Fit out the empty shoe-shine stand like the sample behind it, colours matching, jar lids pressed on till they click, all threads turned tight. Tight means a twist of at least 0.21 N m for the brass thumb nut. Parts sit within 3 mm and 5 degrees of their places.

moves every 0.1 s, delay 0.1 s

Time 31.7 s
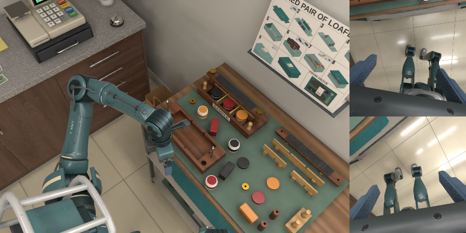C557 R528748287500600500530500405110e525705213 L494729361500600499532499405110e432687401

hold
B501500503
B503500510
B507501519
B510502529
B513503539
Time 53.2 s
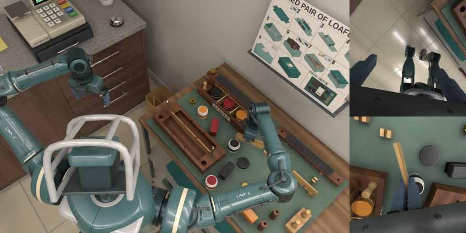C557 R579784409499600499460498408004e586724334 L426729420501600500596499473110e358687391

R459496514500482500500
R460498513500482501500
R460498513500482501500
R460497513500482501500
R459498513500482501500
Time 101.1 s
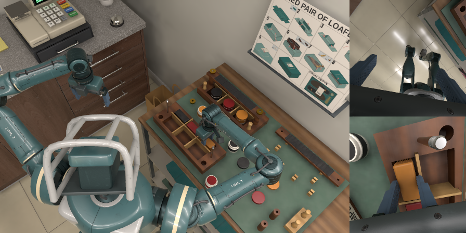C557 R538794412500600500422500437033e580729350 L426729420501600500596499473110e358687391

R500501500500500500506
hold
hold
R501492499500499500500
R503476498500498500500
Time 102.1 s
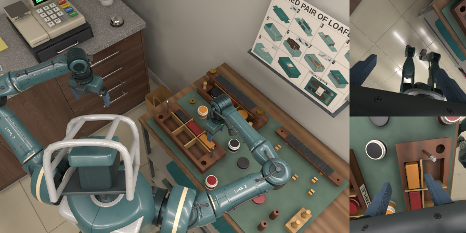C557 R548771407500600500434500425071e584722341 L426729420501600500596499473110e358687391

R537507481499483500500
R538527481500482500500
R538536482500482500500e507512471
R536538482500483500500
R534538483500483500500
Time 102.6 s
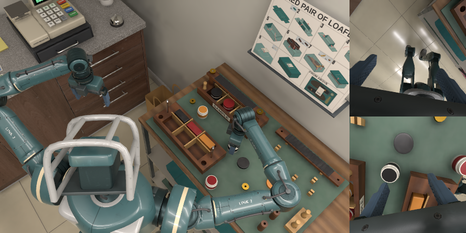C557 R568783397499600500462500408072e588728324 L426729420501600500596499473110e358687391

R531537484500485499500
R525533488500489499500
R516523492500493500500
R506510497
R501502500500499500500
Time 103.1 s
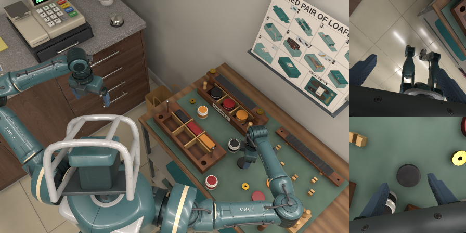C557 R580798391499600500479500402072e589732317 L426729420501600500596499473110e358687391

hold
hold
R498511500500500499500
R496523500
R497526500
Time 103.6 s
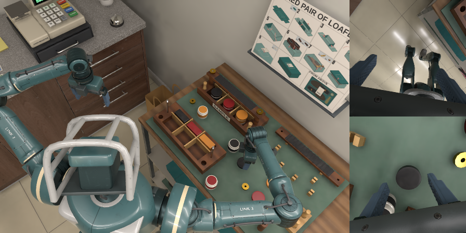C557 R579803391500600500480500402072e589734318 L426729420501600500596499473110e358687391

R499521500500501500500
R500512500
hold
R499500500
R499500500500500500460
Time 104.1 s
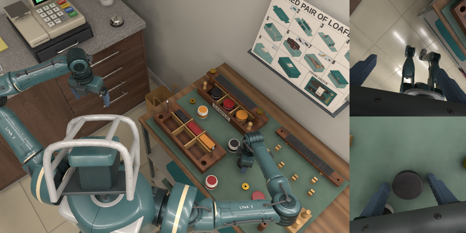C557 R578809391500600500479500402072e589735319 L426729420501600500596499473110e358687391

R500500500500500500460
R500501500500500500460
R500501500500500500460
R500501500500500500460
R500501500500500500490
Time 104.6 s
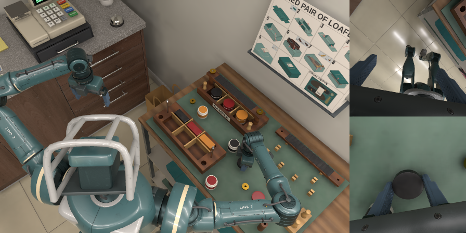C557 R578809392500600500479500402053e589735319 L426729420501600500596499473110e358687391

R500501500500500500490
R500501500500500500490
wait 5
R500484501500498500500
R499468504500496500500
R496462512500492500500
R495466520499487500500e498489518
R494475525499483500500e497489524
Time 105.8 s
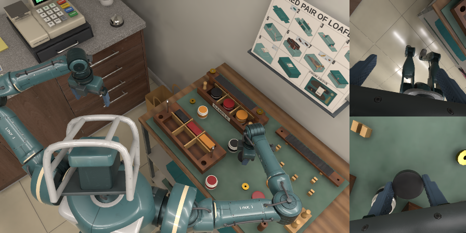C557 R577794396501600500492500400053e589731323 L426729420501600500596499473110e358687391

R493484526500482500500
R494490526500482500500
R494492525500482500500
R495494522500484500500
R496495518500488500500
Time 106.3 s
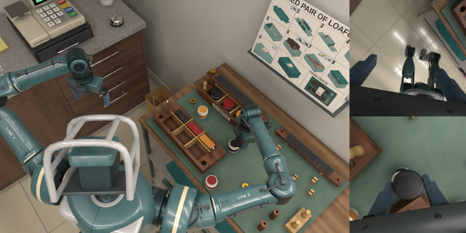C557 R574788410501600499525499403053e586729336 L426729420501600500596499473110e358687391

R497497510500493500500
hold
hold
hold
R495511498
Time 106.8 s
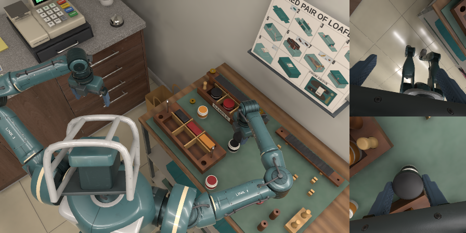C557 R573787413501600500531499405053e585728339 L426729420501600500596499473110e358687391

R491521497
R492522498501500500500
R495518499
R497516499
R499514500
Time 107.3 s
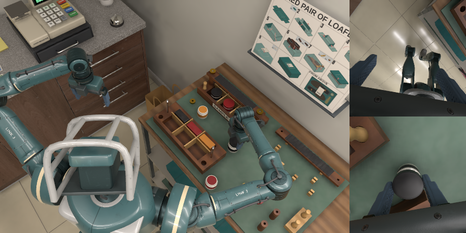C557 R569797412500600500531500405053e585731338 L426729420501600500596499473110e358687391

R500511500
R500509500
R500511499
R500513499
R500513499
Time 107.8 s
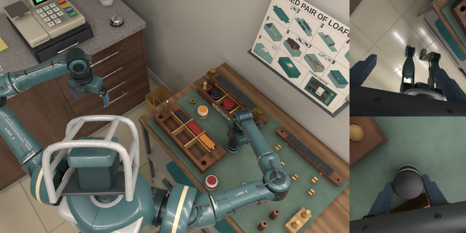C557 R569800412501600501531501405053e585733339 L426729420501600500596499473110e358687391

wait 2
R500498500
R498482500e500491499
R491463504500499501500e499483501
R481455506500497500500e496483509
R471461510500496500500
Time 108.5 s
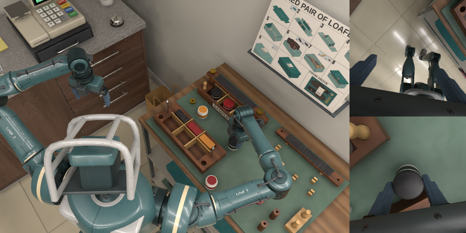C557 R568792412500600500531500405053e585729339 L426729420501600500596499473110e358687391

R464470514500495500500
R458481516500494500500
R454490517500493500500
R453496518500493500500
R452499518500493500500
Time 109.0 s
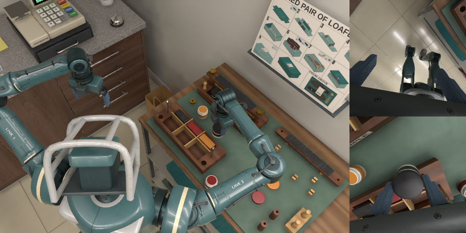C557 R547778419500600500541500409053e579724351 L426729420501600500596499473110e358687391

R452499518500493501500e477494532
R453499518500493501500
R453499518500493500500
R453500518500493500500
R453500518501493500500
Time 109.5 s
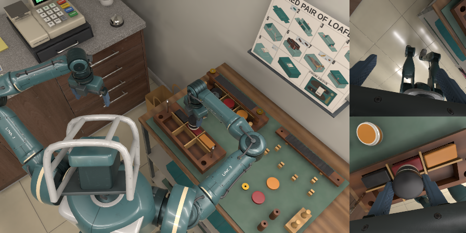C557 R518778430500600499554499416053e562722372 L426729420501600500596499473110e358687391

R455502516501493500500
R466510512500495500500
R480517508500497500500
R491513504
hold
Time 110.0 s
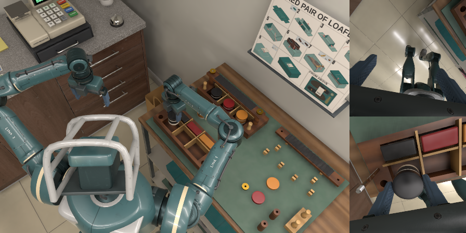C557 R500783437500600500562499421053e550725381 L426729420501600500596499473110e358687391

hold
hold
R500509500500499500500
R499518500501499501500
R499521500
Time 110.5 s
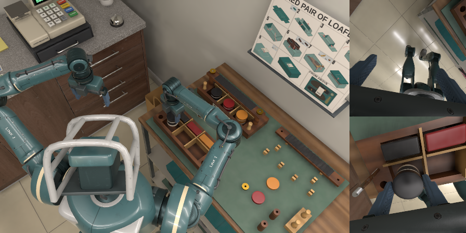C557 R500786437500600500563500422053e550726381 L426729420501600500596499473110e358687391

R500520500500500500500
R499519500
R500517500
R500510500
R500504500
